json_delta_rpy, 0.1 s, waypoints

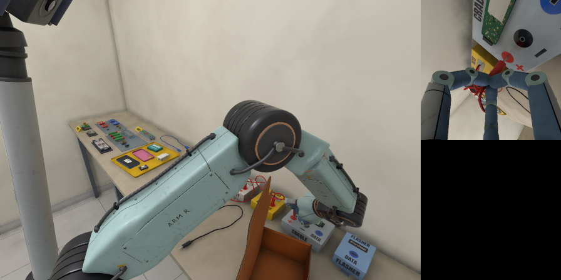R 581 -80 90, 39 60 -70, -92 19 -35, 1, tips 0 -10 133, 5 3 130, -8 6 133. Base. Camera -26 -288 629, 61 67 -43, 74 -67 1

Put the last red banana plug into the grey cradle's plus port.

{"arm": {"position": {"x": 0.9, "y": -0.2, "z": -0.2}, "rotation": {"roll": -0.2, "pitch": -0.1, "yaw": 0.0}, "grip": 0.00, "thumb": {"thumb_x": 0.0, "thumb_y": 5.4, "thumb_z": -3.7}, "index": {"index_x": -2.2, "index_y": -1.2, "index_z": -1.3}, "middle": {"middle_x": 5.9, "middle_y": -4.3, "middle_z": -4.2}}, "base": {"forward": -0.1, "left": -0.2, "turn_left": 0.0}}
